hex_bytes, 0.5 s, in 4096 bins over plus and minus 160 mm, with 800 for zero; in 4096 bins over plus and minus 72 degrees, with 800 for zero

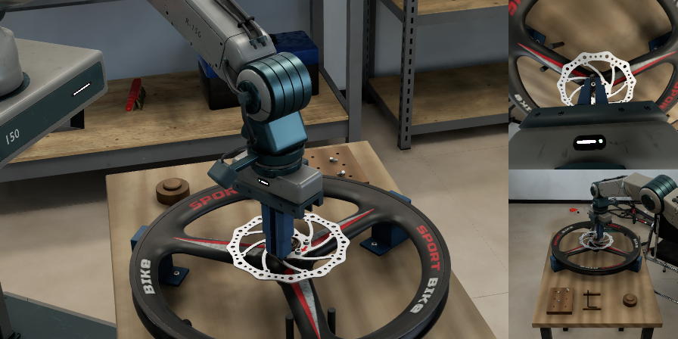R 2 636 900, -1 100 0, -75 -1 66, 7. Camera 745, -2 50 86, 100 5 0

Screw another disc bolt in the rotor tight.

7FF8007FE8067F958CCBC
